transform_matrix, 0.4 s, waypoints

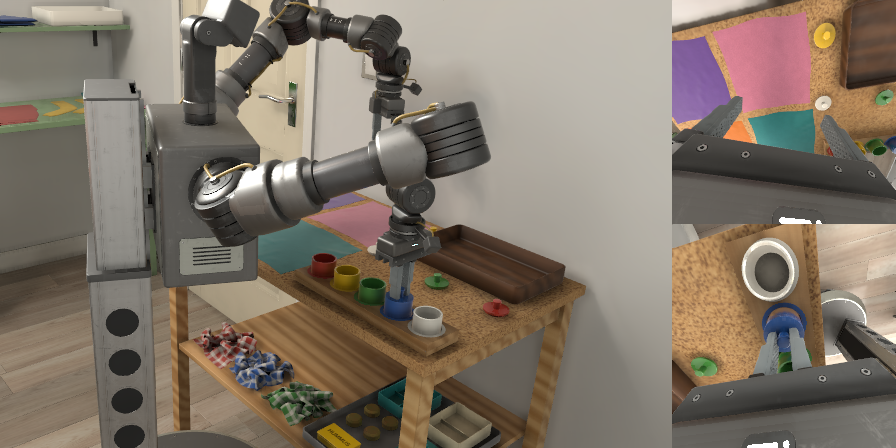R 407 -228 76, 0 0 -100, -92 -40 0, 17. L 554 261 244, 0 0 -100, 0 -100 0, 110. Base. Camera -124 -1337 687, 31 88 -36, 95 -31 6
right matrix: 0.401 -0.916 0.002 0.407 -0.916 -0.401 0.000 -0.228 0.000 -0.002 -1.000 0.076; gripper: 0.017
left matrix: 1.000 0.000 -0.001 0.554 0.000 -1.000 0.000 0.261 -0.001 0.000 -1.000 0.244; gripper: 0.110
base: 0.000 0.000 0.000

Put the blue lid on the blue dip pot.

right matrix: 0.402 -0.916 0.003 0.407 -0.916 -0.402 0.001 -0.228 0.000 -0.003 -1.000 0.081; gripper: 0.014
